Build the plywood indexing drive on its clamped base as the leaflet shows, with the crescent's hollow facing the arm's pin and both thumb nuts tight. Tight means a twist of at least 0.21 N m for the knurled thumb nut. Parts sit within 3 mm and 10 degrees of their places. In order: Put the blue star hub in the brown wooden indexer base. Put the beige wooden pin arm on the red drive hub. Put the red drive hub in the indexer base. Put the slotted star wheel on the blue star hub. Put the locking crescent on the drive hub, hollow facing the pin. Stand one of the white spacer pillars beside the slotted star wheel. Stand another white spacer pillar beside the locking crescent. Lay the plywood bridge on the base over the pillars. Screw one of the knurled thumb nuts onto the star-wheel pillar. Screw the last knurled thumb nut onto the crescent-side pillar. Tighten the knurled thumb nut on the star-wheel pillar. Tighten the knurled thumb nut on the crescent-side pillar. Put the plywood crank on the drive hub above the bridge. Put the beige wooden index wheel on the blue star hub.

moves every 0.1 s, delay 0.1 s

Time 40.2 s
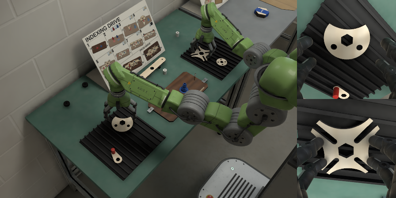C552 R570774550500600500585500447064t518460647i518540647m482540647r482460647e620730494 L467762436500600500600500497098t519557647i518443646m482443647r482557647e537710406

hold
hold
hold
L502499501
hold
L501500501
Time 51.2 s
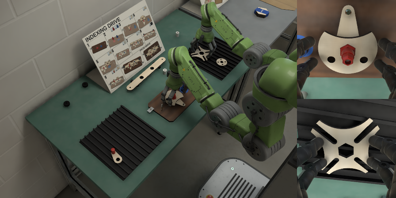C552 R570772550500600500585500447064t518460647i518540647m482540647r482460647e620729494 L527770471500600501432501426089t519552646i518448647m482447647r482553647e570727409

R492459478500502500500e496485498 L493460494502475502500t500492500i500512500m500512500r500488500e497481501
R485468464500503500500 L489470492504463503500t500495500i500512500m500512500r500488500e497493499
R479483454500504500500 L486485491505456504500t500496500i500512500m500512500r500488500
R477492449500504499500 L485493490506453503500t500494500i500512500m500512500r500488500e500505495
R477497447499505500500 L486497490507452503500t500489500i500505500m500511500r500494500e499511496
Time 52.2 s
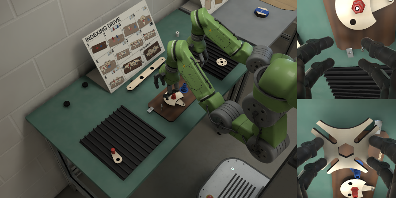C552 R551755508500600501577500437064t518460647i518540647m482540647r482460647e615721476 L513752464483598510563519425037t519527646i518475646m482474646r482526646e569724405

R482507457500503501500e497490484 L483498489513454500500t500489497i500512496m500512496r500488496e500508495
R486510466e497493487 L483498489515454500500t500501500i500499500m500499500r500501500
R491509477e496500492 L482497489515455500500t500502501i500495501r500505501
R496506489e497503497 L481498489516455499500i500492503m500492503
Re499499500 L481496489517456498500r500504501e499505495
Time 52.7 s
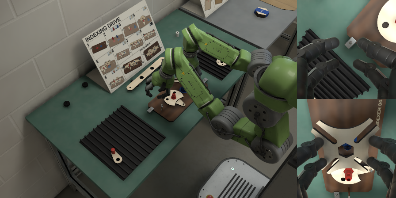C552 R542760488500600501574500433064t518460647i518540647m482540647r482460647e613718468 L503751458472595515596527506029t519524646i518480645m482480645r482521645e569727401

R501500500 L483497489517459498500e499506495
L484498490516462498500e501504495
L488498492514470499500e501502496
L492498494510479499500e501501497
L496499497505489499500e500500499
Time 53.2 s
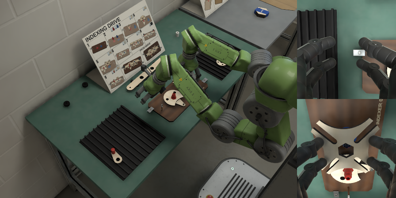C552 R541760487499600500574501433064t518460647i518540647m482540647r482460647e613718468 L493750453463591520565510575033t519525646i518476647m482476647r482524646e569729398

L499499499502496500500e500500500
hold
hold
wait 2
L502499500
hold
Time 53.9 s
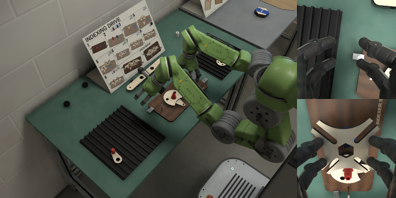C552 R541760487499600500574501433064t518460647i518540647m482540647r482460647e613718468 L492750452462590521557506582033t519525646i518476647m482476647r482524646e570729397

L502499500
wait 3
R502501499500501500500
R502504499
R502505500
R502505500
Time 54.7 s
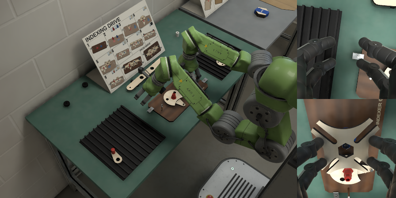C552 R541761487500600500574501433064t518460647i518540647m482540647r482460647e614719468 L492750452462590521557506582033t519525646i518476647m482476647r482524646e570729397

R501505500
R501505500
R501504500
R501505499
R501505499
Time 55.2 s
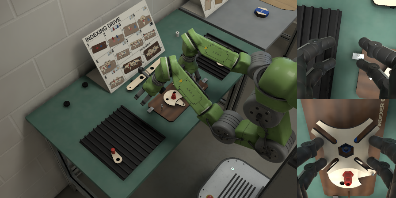C552 R541764487500600500574501432064t518460647i518540647m482540647r482460647e614721468 L492750453462590521557506582033t519525646i518476647m482476647r482524646e570729397

R501505500
R501505500
R502504500
R502505500
R501505500
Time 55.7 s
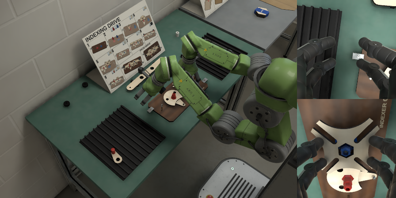C552 R542767487500600500574501432064t518460647i518540647m482540647r482460647e614723467 L492750453462590521557506582033t519525646i518476647m482476647r482524646e570729397

R501504500
R501504500
R501505499
R501505499
R501504500
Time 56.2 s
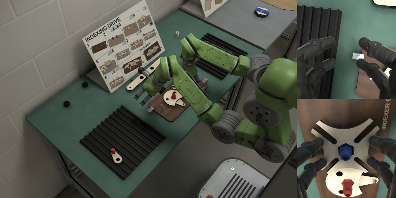C552 R541770487500600500574500432064t518460647i518540647m482540647r482460647e615724467 L492750453462590521557506582033t519525646i518476647m482476647r482524646e570729397

R501504500
R501503500
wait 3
Rt501513498i500478496m500476496r500524496
Rt501500500i500496500m500495500r500505500
Rt501491500i500508500m500508500r500492500
Rt501489500i500511500m500511500r500489500
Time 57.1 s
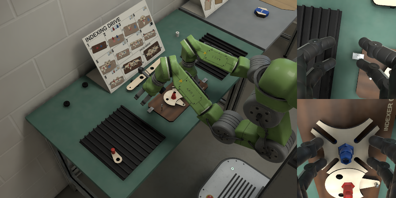C552 R541772487500600500574501433064t518460647i518540647m482540647r482460647e615726467 L492750452462590521557506582033t519525646i518476647m482476647r482524646e570729397

Ri500512500m500513500r500488500
Rt500497500i500506500m500506500r500495500
Ri500501500m500501500
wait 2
R501485500t500507500i500495500m500496500r500505500 L506499514500503500500
R501470502t500513500i500490500m500490500r500510500 L512500529501505500500
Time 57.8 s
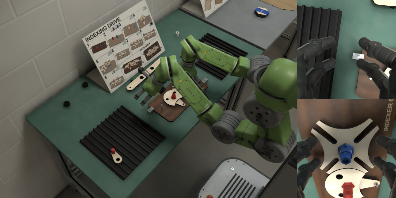C552 R541772487500600500574501433084t519450647i518550647m482551647r482449647e615726467 L492750453462590521557506582033t519525646i518476647m482476647r482524646e570729397

R501463515503495503500t500511500i500488500m500489500r500511500 L516500541502507500500
R501465529506488506500i500488500m500489500r500512500 L519500549502509500500
R501474542510483507500t500506500i500488500m500488500r500512500 L521500553502510500500
R501484551513480508500t500510500i500488500m500488500r500512500e503497505 L521502554503510500500e494500523
R501492555514479509500t500512500i500489500m500488500r500511500e505499505 L520504553503510500500e495501524
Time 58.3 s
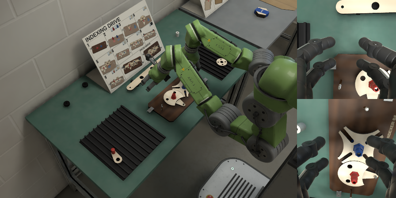C552 R541756499491599508583512445056t519463647i518535647m482537647r482464647e616719470 L500750475466590528568504573033t519525646i518476647m482476647r482524646e568727406

R500495555515479508500t500505500i500494500m500494500r500506500e508500505 L520506553503510500500e496500524
R500496555516479507500i500498499m500498499r500502499 L520507553504510501500
R500497555516479505500t500505499i500492498m500492498r500508498 L520509551504509501500
R500498555515480502500t500503500i500499500m500498500r500502500 L519511547503508501500
R499500555513480499500t500504499i500495499m500495499r500505499 L516513542503507501500
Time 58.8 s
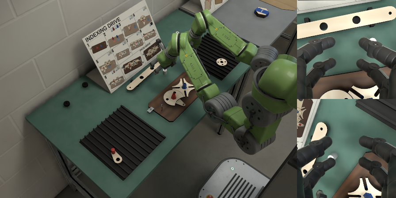C552 R540753530472592527594532488035t519473647i518525646m482526646r482475646e621720476 L511754505471588537580501560033t519525646i518476647m482476647r482524646e566727419

R499502556512480496500t499500500i500502501m500502501r500498501 L512515532
R498502556511480494500 L508514521502502500500
R498502555510481493500t500499501 L504509510
R498503555509481492500
R498504555508481491500i500501500
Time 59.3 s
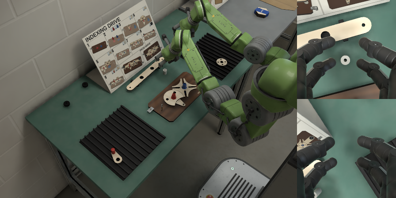C552 R539754561469589534593521530032t518476646i518524647m482524647r482476647e615716490 L517762521473587541584500554033t519525646i518476647m482476647r482524646e566726427

R498505554507482490500
R498507550506484491500
R498509545505487494500
R499512533503492497500
R500513521502497499500
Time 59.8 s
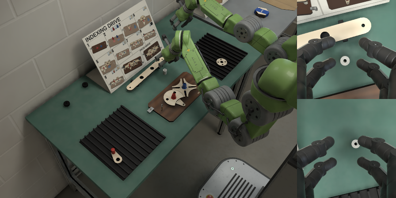C552 R538758590473590534581502559033t518475647i518524647m482525647r482476647e606703510 L517762521473587542584500554033t519525646i518476647m482476647r482524646e566727427

R500509509
hold
hold
hold
hold
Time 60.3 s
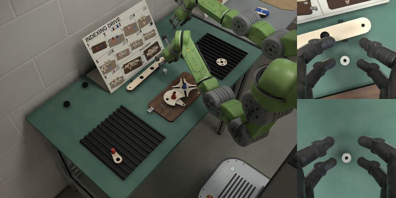C552 R538762597473590535579500561033t518475647i518524647m482525647r482476647e604701515 L517762520473587542584500554033t519525646i518476647m482476647r482524646e566727427

hold
R501499497
L499499498
hold
L500499498
hold
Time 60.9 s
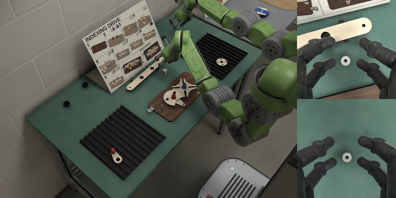C552 R538762596473590535579500561033t518475647i518524647m482525647r482476647e605701515 L516762520473587542584500554033t519525646i518476647m482476647r482524646e566726427

hold
R501506498 L500507498
R500514498 L500514498
R500520499 L500521498
R500522499 L500523499
